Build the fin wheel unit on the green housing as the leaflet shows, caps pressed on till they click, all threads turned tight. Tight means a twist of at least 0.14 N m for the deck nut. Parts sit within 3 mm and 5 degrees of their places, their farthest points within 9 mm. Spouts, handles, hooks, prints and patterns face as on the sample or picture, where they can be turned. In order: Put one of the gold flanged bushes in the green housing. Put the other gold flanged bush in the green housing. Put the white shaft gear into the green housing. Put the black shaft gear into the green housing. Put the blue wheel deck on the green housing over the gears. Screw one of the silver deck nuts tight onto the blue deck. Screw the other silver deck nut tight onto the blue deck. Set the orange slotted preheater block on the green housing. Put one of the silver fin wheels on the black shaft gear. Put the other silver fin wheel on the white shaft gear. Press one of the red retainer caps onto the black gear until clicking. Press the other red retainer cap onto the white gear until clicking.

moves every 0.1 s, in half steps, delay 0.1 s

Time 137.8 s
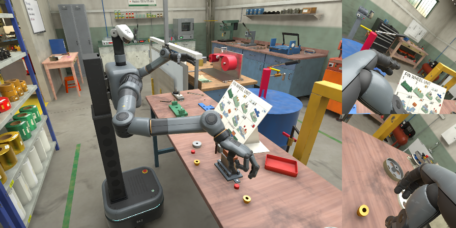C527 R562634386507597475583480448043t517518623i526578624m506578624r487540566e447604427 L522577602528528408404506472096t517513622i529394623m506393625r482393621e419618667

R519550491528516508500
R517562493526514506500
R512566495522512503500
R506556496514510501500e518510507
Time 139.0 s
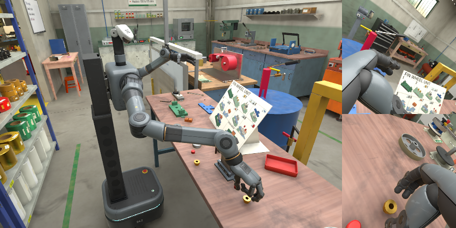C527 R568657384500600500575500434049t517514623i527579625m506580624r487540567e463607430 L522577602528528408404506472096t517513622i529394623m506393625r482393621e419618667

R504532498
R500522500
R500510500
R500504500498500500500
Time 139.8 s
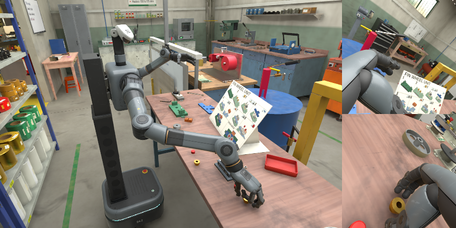C527 R569664384500600499575499434049t517514623i527579625m506580624r487540567e465610432 L523577602528528408404506472096t517513622i529394623m506393625r482393621e419618667

hold
R500498500
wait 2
Rt500503500i500497500m500498500
Rt500509500i499492500m500492500
Rt500512500i499488500m500488500
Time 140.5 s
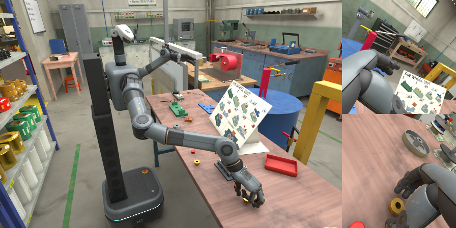C527 R569663384500600500575499434048t517514623i526579625m506580624r487540567e465610432 L523577602528528408404506472096t517513622i529394623m506393625r482393621e419618667

Rt500511500i499488500m500488500
Rt500509500i499495500m500490500
Rt500502500i500495500m500495500
Rt501505499i500495499m500498499
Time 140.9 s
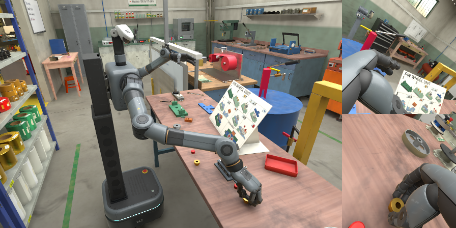C527 R569663384500600500575499434024t516526624i525567625m506566625r487540567e465610432 L523577602528528408404506472096t517513622i529394623m506393625r482393621e419618667

Rt502520493i499488496m500492496r500500498
Rt504534486i499483494m500486493r500500497
Rt504535485i499482493m500484493
Rt504535484i498479492m500482492r500500497
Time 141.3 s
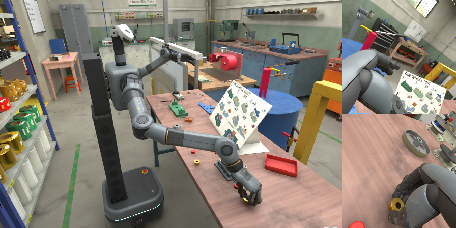C527 R569663384500600500575499434020t517529623i525565625m506565624r487540565e465610432 L523577602528528408404506472096t517513622i529394623m506393625r482393621e419618667

Rr500500497
Rt504533486i498480493m500483493r500500497
Rt504531488i498481494m500484494r500500497
Rt504528489i499483494m500485494
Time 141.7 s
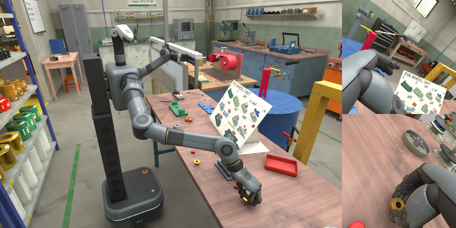C527 R569663384500600500575499434019t516529623i525565625m506565624r487540561e465610432 L523577602528528408404506472096t517513622i529394623m506393625r482393621e419618667

R498496500t504524491i499485495m500488495r500501497
R498486500t503521493i499487496m500489496
R498470502t503519494i499488496m500490496
R491452509500492500500t502518494r500501499
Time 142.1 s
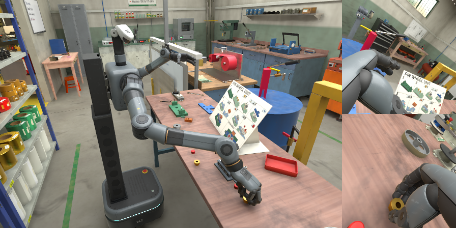C527 R569662384500600500575500434020t517528623i525565625m506565624r487541558e465610431 L523577602528528408404506472096t517513622i529394623m506393625r482393621e419618667

R483442521500484500500m500491496
R468446532502476500500t502521493m500490496r500501499
R457458541502472500500t503525491i499486495m500488495
R453474545500468500500t503529490i499484495m500487495
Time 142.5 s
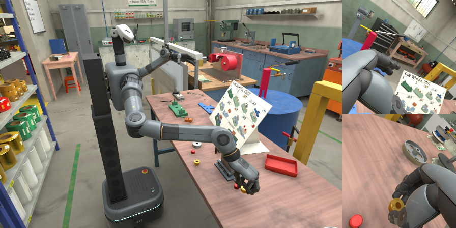C527 R565651388500600500582499442020t517528623i525565625m506565624r487542557e458606429 L523577602528528408404506473096t517513622i529394623m506393625r482393621e419618667

R455488543500468500500t503529489m500486494e440500494
R466500534502476502500
R479506521502482502500t503528490m500487495
R491506509t503526491i499485495
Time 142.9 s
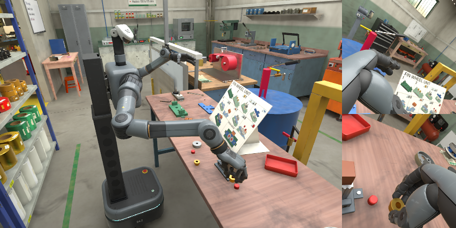C527 R556648397501600499592499461020t516528623i525564625m506564624r486543556e445606427 L522576602528528408404506473096t517513622i529394623m506393625r482393621e419618667

R500504504
Rt503524492i499486495m500489495
R498500500t503523493i499487496
R498498500t503522493m500490496
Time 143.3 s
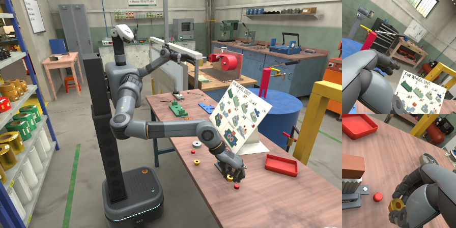C527 R555649398500600500594500465020t516528623i525564625m506564624r486543556e444607427 L523577602528528408404506472096t517513622i529394623m506393625r482393621e419618667

R500488500i499488496e498490500 L500490500e500490500
R500472500e500474500 L500474500e500474500
R500458500t503522493e498460500 L500458500e500460500
R498450500e498454500 L498448500e502452502
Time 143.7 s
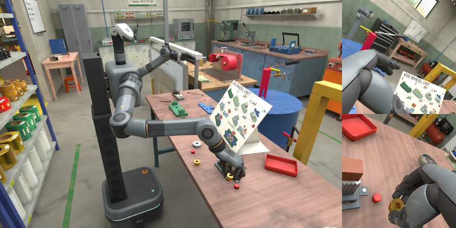C527 R555646398500600500594500465020t516528623i525564625m506564624r486543556e444604427 L523574602528528408404506472096t517513622i529394623m506393625r482393621e419615667

R498446500e500454498 L498446500e504450502
R500452500e500456500 L500452502e502456502
R500460500e500460500 L500460502e500460500
R500472500e498464502 L500472500e496468498
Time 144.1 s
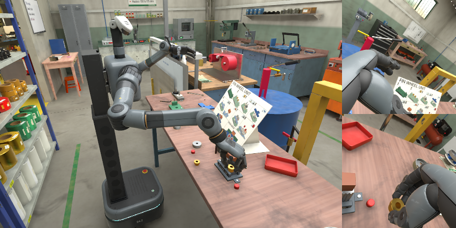C527 R555635398500600500594500465020t517528623i525564625m506564624r486543556e444594427 L522563602528528408404506472096t517513622i529394623m506393625r482393621e420605667

R500486500e498476502 Le494482498
L500498500
L500500500
hold
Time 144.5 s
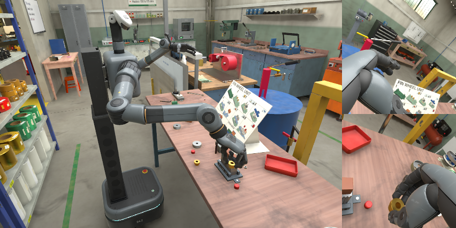C527 R555631398500600500594500465020t517528623i525564625m506564624r486543556e444589427 L522559602528528408404506472096t517513622i529394623m506393625r482393621e419600667

hold
R509494513496498496500
R518490529493496491500
R518490553489490487500
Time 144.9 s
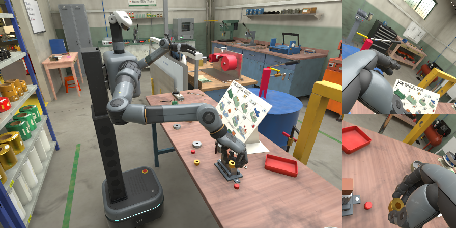C527 R556631399501600499594499465020t517528623i525564625m506564624r486543556e444589427 L523559602528528408404506472096t517513622i529394623m506393625r482393621e419600667

R515490577487482483500
R506490593485478481500
R497492600483478479500
R491496606484476477500
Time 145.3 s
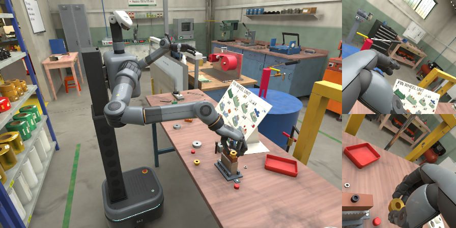C527 R559629413513599490596485477020t517528623i525564625m506564624r486543556e439593429 L523559602528528408404506472096t517513622i529394623m506393625r482393621e419600667

R487498605486476477500
R485500605487478479500e460536523
R483502605487478479500e464538528
R481502603490478477500e466542534
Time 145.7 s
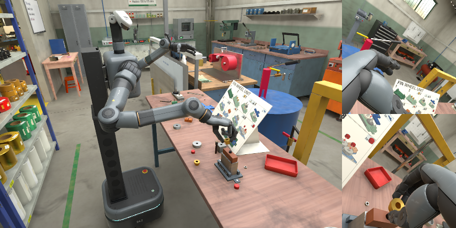C527 R557628436532593482594466496020t517528623i525564625m506564624r486543556e430602433 L523559602528528408404506473096t517513622i529394623m506393625r482393621e419600667

R481502603492478477500e465548540
R479502603491478479500e467548544
R477504603493478480500t502523493i499487496m500490496e469546548
R477504601497478480500e469540548
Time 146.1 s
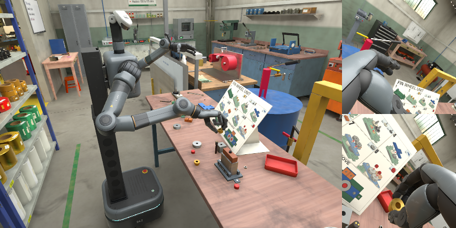C527 R554628458550585482587452514020t517528623i525564625m506564624r486543556e423612442 L523559602528528408404506473096t517513622i529394623m506393625r482393621e419600667

R477506601499478484500e473534544
R477506601501478488500e482524535
R475506599505478492500
R475506599506478496500
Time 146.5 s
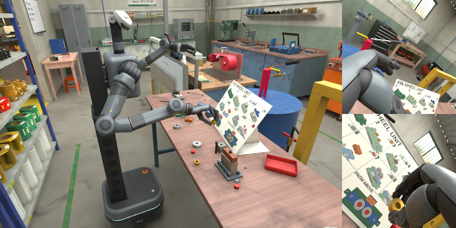C527 R549629481563577489576442528020t516528623i525564625m506564624r486543556e417620452 L522559602528528408404506472096t517513622i529394623m506393625r482393621e419600667

R475506599506478500500
R475506599506476500500
R473508598506476500500
R473508596506476504500t502522493i499488496
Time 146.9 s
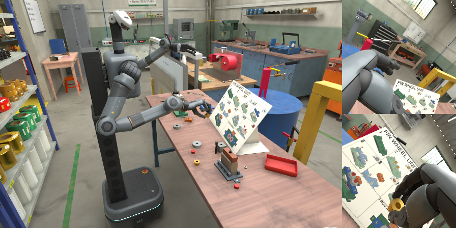C527 R544630503565576503570439538020t516528623i525564625m506564624r486543556e416623455 L523559602528528408404506472096t517513622i529394623m506393625r482393621e419600667

R473508596505476508500
R473510596505478512500
R473510596503478516500
R471510596499476520500e579508481
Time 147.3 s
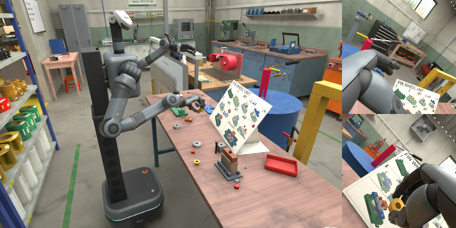C527 R538632525559579516566441547020t516528623i525564625m506564624r486543556e422625455 L522559602528528408404506472096t517513622i529394623m506393625r482393621e419600667

R471512596497476522500e593510486
R471514596494478524500e598516503
R469516596492478526500e599520521
R467516596490476523500
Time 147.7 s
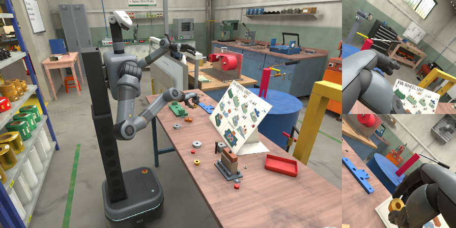C527 R531635546543587523565453559020t516528623i525564625m506564624r486543556e441628454 L523559602528528408404506472096t517513622i529394623m506393625r482393621e419600667

R467518596488476523500
R466522594484478523500
R462526594483478521500
R458532589483476521500
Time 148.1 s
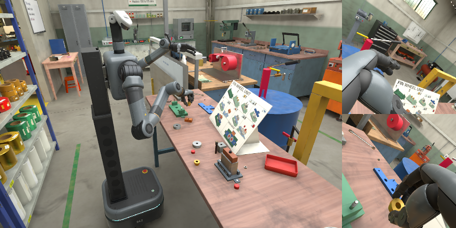C527 R523640567523595519561470573020t516528623i525564625m506564624r486543556e461633464 L523559602528528408404506472096t517513622i529394623m506393625r482393621e419600667

R456536581483476519500
R455542567481478517500
R457546549483482515500
R466540530487486513500
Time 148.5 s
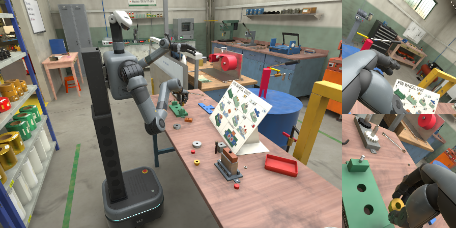C527 R513648584507599508550490586020t516528623i525564625m506564624r486543556e474635479 L523559602528528408404506472096t517513622i529394623m506393625r482393621e419600667

R477530512491492507500
R488516501496496504500
hold
hold
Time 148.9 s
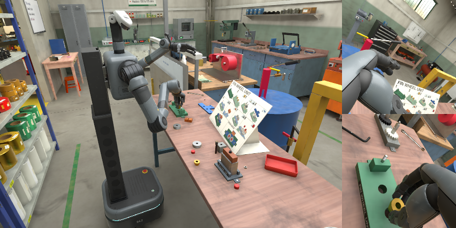C527 R508655588501600500544500590020t516528623i525564625m506564624r486543556e476635483 L523559602528528408404506472096t517513622i529394623m506393625r482393621e419600667

hold
R504506496502500500500
R505512490504500500500
R503514492
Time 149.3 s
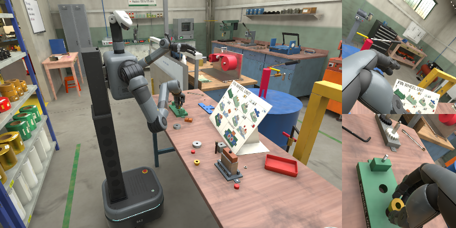C527 R508656587500600501544499590020t516528623i525564625m506564624r486543556e476635483 L523559602528528408404506472096t517513622i529394623m506393625r482393621e419600667

R500514496
R500514500
R500514500
R500514500
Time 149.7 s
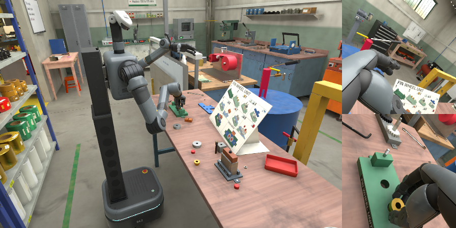C527 R508659586500600502544498590020t516528623i525564625m506564624r486543556e474635481 L522559602528528408404506472096t517513622i529394623m506393625r482393621e419600667

R502518500t503523492
hold
hold
Rt504526491i499486496m500489496
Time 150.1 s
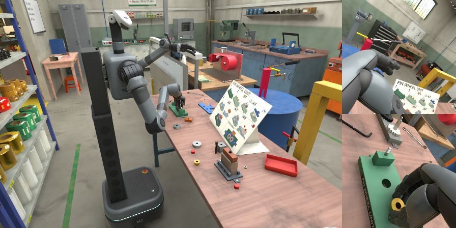C527 R508660587500600502544498590020t516527623i525564625m506564624r486543556e474636480 L522559602528528408404506472096t517513622i529394623m506393625r482393621e419600667

Rt504527490i499486495
Rt503521494i499489497m500491497
Rt501507499i500496499m500497499
Rt500499500i500501500m500501500
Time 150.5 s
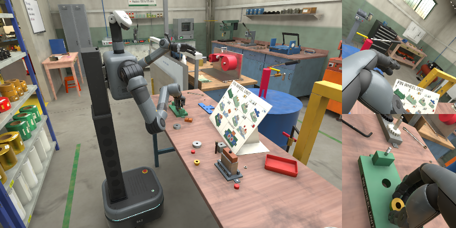C527 R508660587500600502544498590020t517528623i525564625m506564624r486543556e474636481 L522559602528528408404506472096t517513622i529394623m506393625r482393621e419600667

Rt500498500i500501500
R500510498t500498500i500502500m500502500
R500510498t500497500i500502500m500502500
Rt499496500i500503500m500504500
Rt499495501i500504500
